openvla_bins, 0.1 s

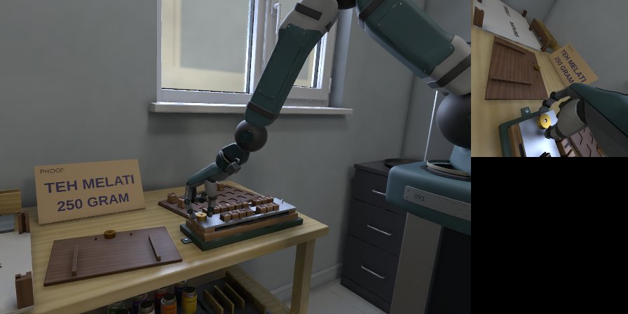R -86 141 775, -5 98 20, -93 -12 35, 5, tips -2 32 124, 31 60 125, 6 45 70. Base. Camera 365, 5 -98 -20

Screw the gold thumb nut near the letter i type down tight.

128 128 128 128 128 128 0 131 129 128 127 126 127 128 128 128 128 128 128
